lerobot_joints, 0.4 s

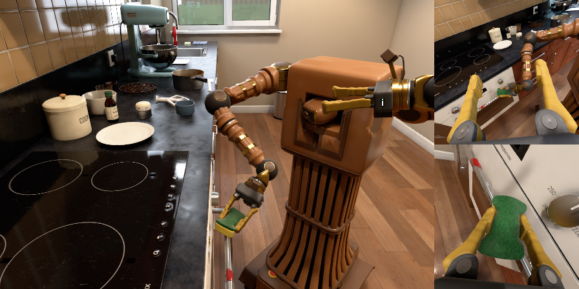R joints 85 14 57 101 10 74 108, 555 -37 750, 88 5 -48, 15 -97 18, 40. L joints 153 69 42 125 -3 -31 114, 397 140 1138, 26 -94 -22, -96 -27 4, 100. Torso joints 300. Camera 1052 420 1350, -62 -64 -45, -71 70 -1
{"right_j1.pos": 84.9, "right_j2.pos": 14.3, "right_j3.pos": 56.6, "right_j4.pos": 100.6, "right_j5.pos": 10.3, "right_j6.pos": 74.3, "right_j7.pos": 107.6, "right_grip.pos": 40, "left_j1.pos": 153.1, "left_j2.pos": 69.4, "left_j3.pos": 42.2, "left_j4.pos": 124.6, "left_j5.pos": -3.3, "left_j6.pos": -30.6, "left_j7.pos": 114.3, "left_grip.pos": 100, "t1.pos": 300.2}

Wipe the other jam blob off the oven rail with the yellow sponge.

{"right_j1.pos": 85.7, "right_j2.pos": 13.8, "right_j3.pos": 62.5, "right_j4.pos": 90.2, "right_j5.pos": 23.4, "right_j6.pos": 56.2, "right_j7.pos": 104.6, "right_grip.pos": 38, "left_j1.pos": 153.0, "left_j2.pos": 69.3, "left_j3.pos": 42.3, "left_j4.pos": 124.5, "left_j5.pos": -3.2, "left_j6.pos": -30.6, "left_j7.pos": 114.2, "left_grip.pos": 100, "t1.pos": 300.0}
